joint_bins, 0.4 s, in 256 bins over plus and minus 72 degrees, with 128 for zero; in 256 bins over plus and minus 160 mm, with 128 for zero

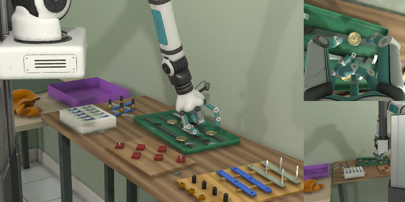R joints -39 64 97 100 -14 46, 547 322 36, 37 -1 -93, -31 -94 -12, 49, tips 0 -60 147, 56 -18 146, -12 -17 93, -10 14 147, -17 -6 147. Torso joints 866. Camera 193 -1296 634, 11 95 -29, 99 -11 1

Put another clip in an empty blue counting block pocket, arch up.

118 119 140 129 128 130 78 128 128 128 128 128 128 128 128 128 128 128 128 128 128 128 128
